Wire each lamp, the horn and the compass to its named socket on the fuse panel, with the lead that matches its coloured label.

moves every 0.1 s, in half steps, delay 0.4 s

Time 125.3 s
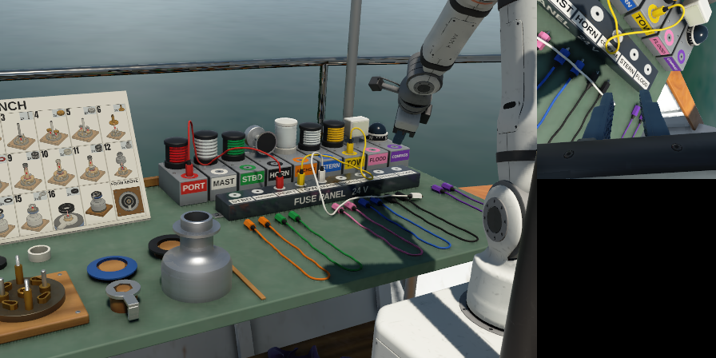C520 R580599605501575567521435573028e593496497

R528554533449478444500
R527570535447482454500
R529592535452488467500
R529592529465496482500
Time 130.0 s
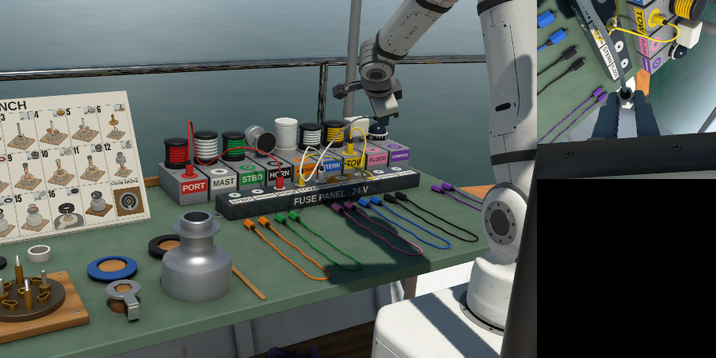C520 R567590610520569570478433571016e585498500

R392488499494494554500
R391494501489496553500
R389502503481496551500
R387508504475494550500
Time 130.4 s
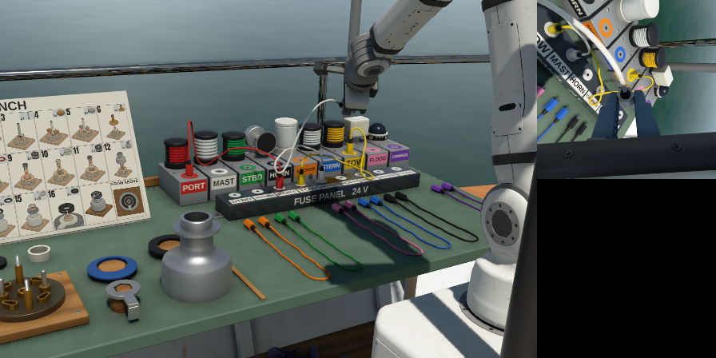C520 R545584608489563577506423564016e585496494

R390514507469496547500
R390520509463496541500
R390530509455498537500
R389544513450502532500
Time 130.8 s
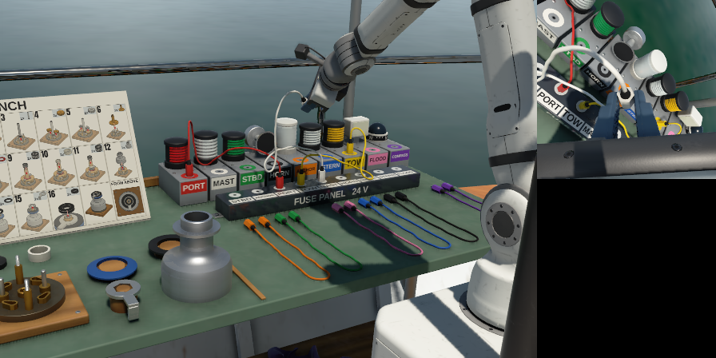C520 R522584608463561570530437571016e581498498

R385556520449502526500
R392570526459502518500
R405586533473500511500
R430584532485498505500
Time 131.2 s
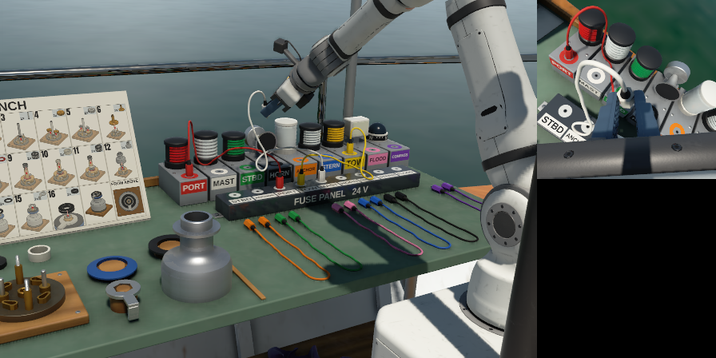C520 R499589610444565551543470585016e574505509

R460566526494498501500
R484538517498500500500
R496514507
hold
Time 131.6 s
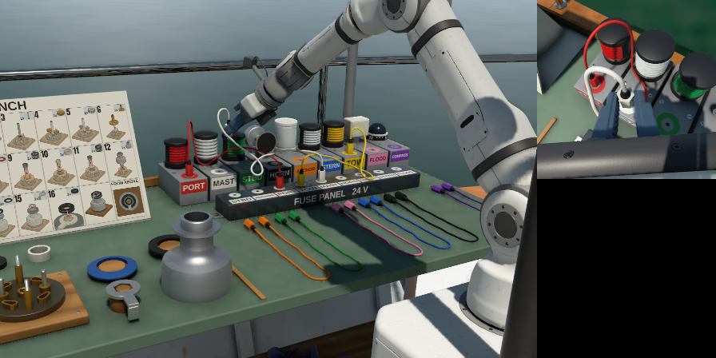C520 R478604616437570534545498589016e561520525

hold
R500500500
hold
R500512500
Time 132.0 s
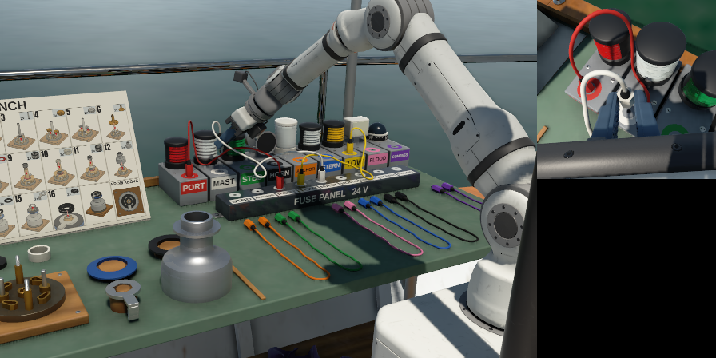C520 R474611619437570532545500589016e556528531

R500536498
R500548498
R498544498
R500530500
R500522498
R500516500
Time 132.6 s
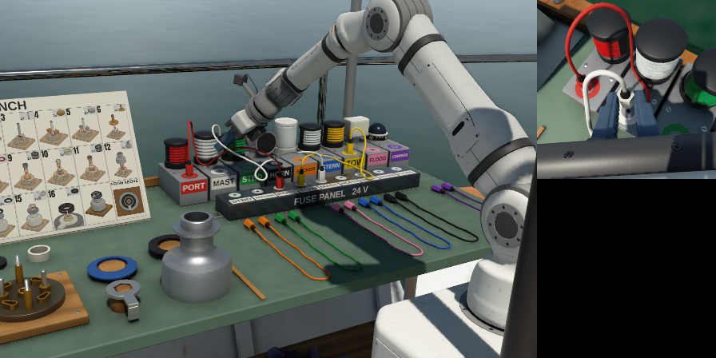C520 R474615619437570532545499589016e555530531

R500514500
R500516500
R500522500
R500530500
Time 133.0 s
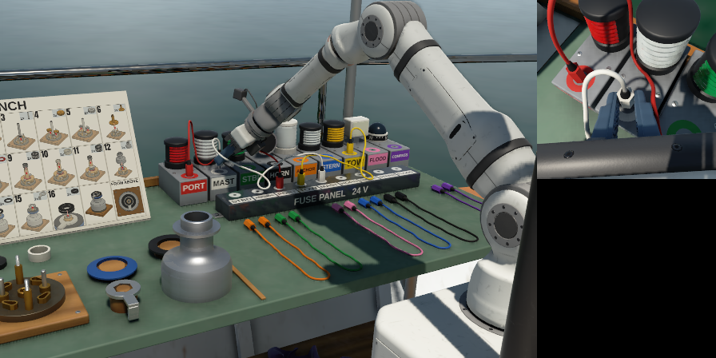C520 R474622618437570532545499589016e554533533

R498536500498500498500
R498540500
hold
hold
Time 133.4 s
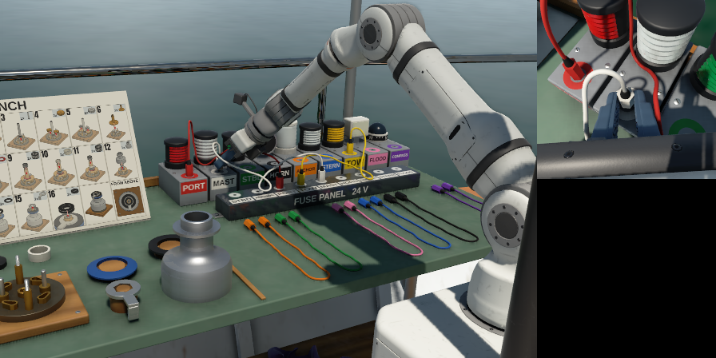C520 R474624618436570533545499589016e553534534

hold
R500538500
R498542500
R498544500
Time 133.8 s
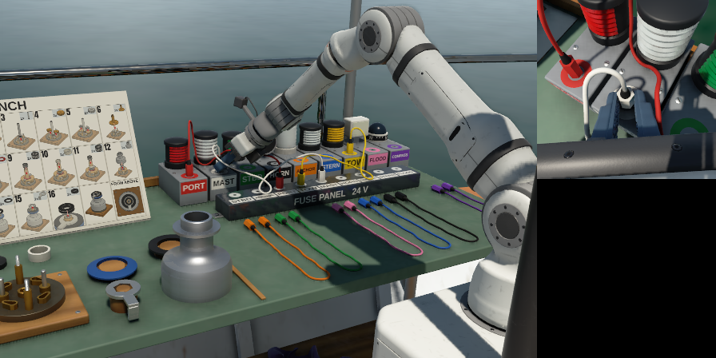C520 R474626618436569533545499589016e553535535

hold
hold
R500520500
R500502500497500495500
R502498498
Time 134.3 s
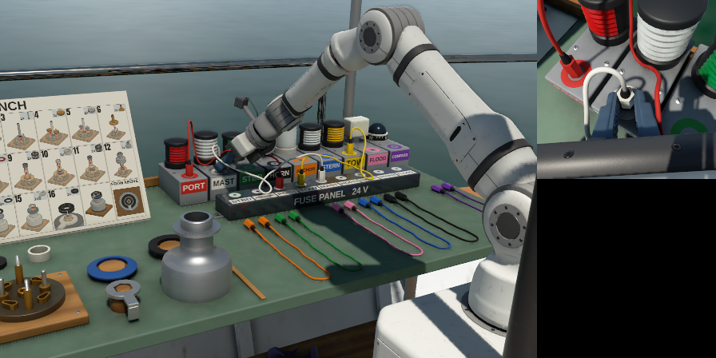C520 R474626618435568533545499590016e553535535

R502496498
hold
hold
R502496498500500500512
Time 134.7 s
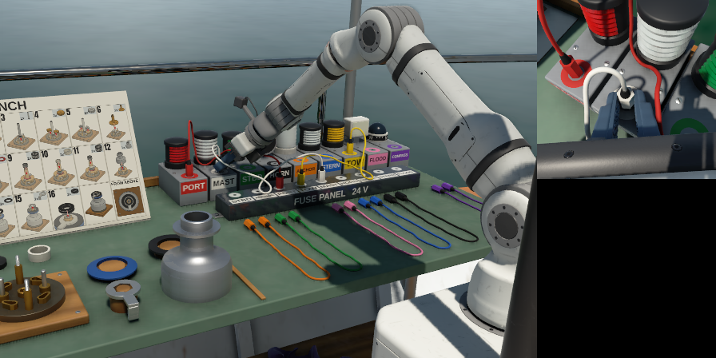C520 R474626618436569533545499590016e553535535

hold
hold
hold
R500502500
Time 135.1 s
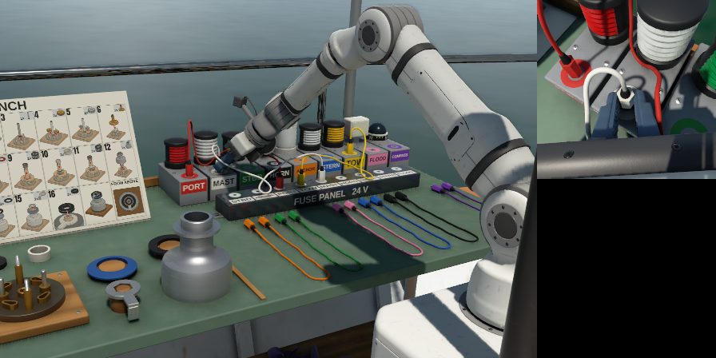C520 R474626618436570532545499590016e553534534

hold
hold
hold
R511486494500502500503
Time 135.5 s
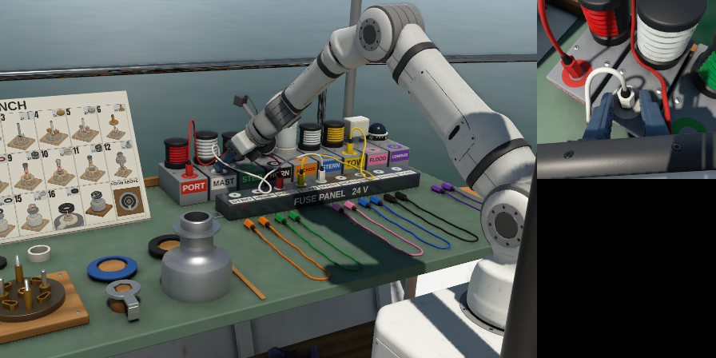C520 R474625618436570532545499590028e554534534

R525470487498502500503
R546444475500504500503
R563426464500506500500
R575414455
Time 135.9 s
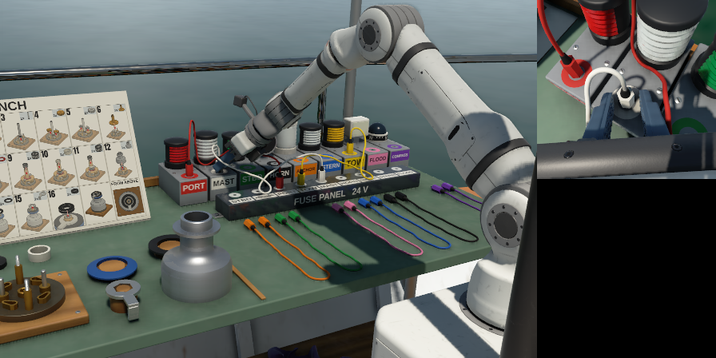C520 R474625618436570532545499590028e553534534

R579414447505502497500
R580420442517494489500
R577426435529486480500
R569440437539474470500
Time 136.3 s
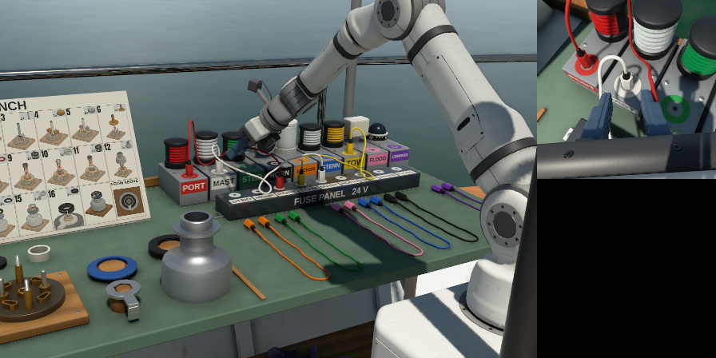C520 R484613612437570534548499588031e560523528

R558456441547464463500
R544472446550458458500
R538482447550456456500
R529492449549456455500
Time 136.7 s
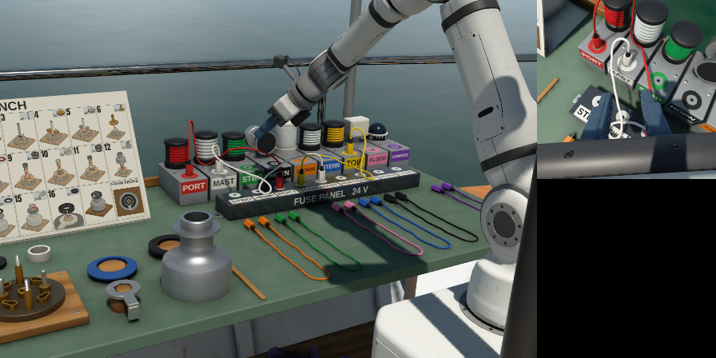C520 R501597599442570541541482589031e572506511

R524502454547456455500
R518510457543456454500
R513516458541454454500
R508522461541454454500
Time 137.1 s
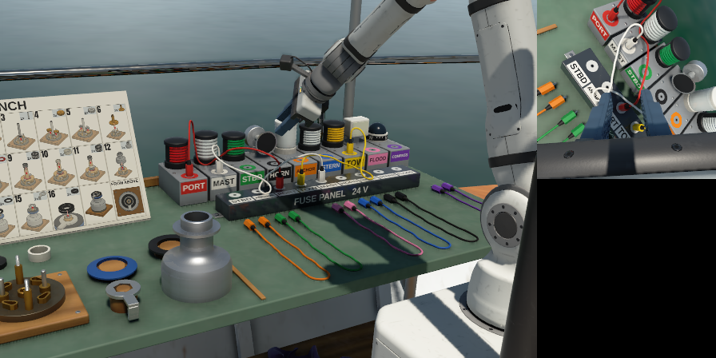C520 R510591588450570550503443582031e580498496

R506526464539454453500
R502530470534456454500
R498534471534456454500
R493538474532454454500
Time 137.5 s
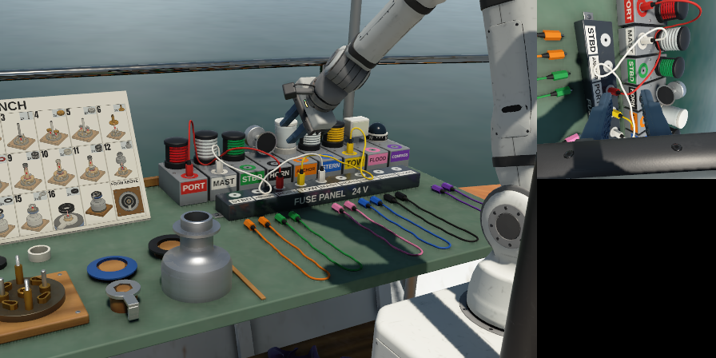C520 R513593579456570557458428555031e582495488

R493542476532454454500
R490544479532454454500
R489548483532454454500
R485554486531452451500
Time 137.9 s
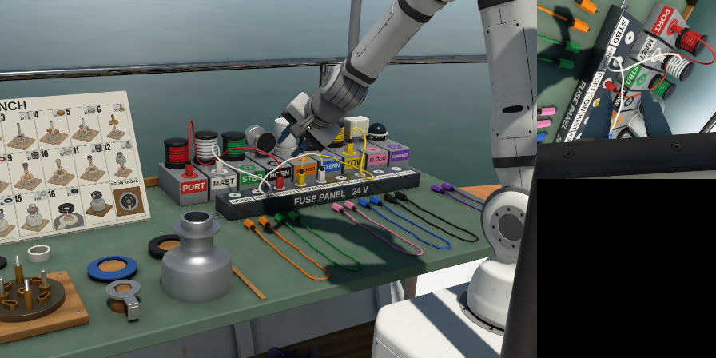C520 R513600572460568561422439517031e581495487

R484564490529454453500
R478580499519464461500
R473590511509476469500
R478574516502488480500
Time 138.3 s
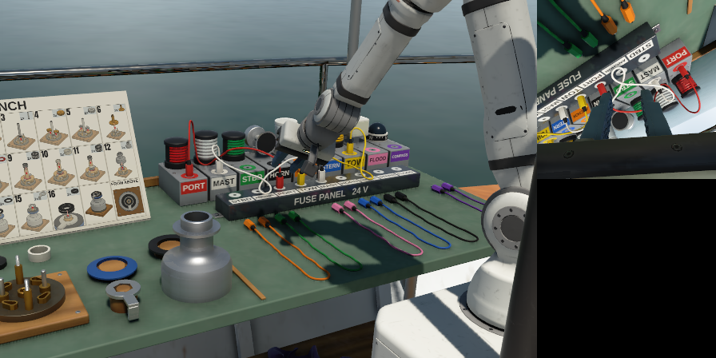C520 R511609568462567564407470477031e575497490

R487548514500496492500
R497520505
R500506502
hold
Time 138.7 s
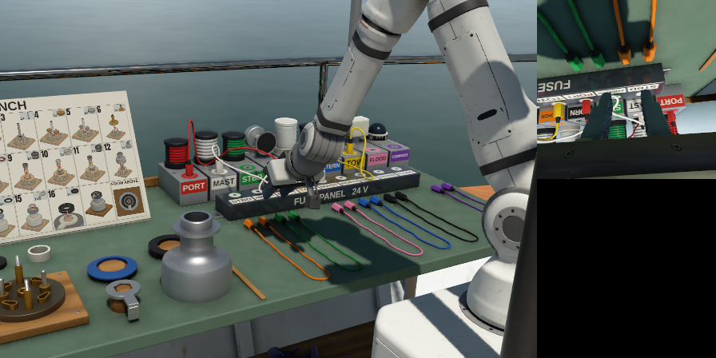C520 R506626569466569563412499453031e562505499

hold
hold
R496514509
R490528518498498500500
R487538524
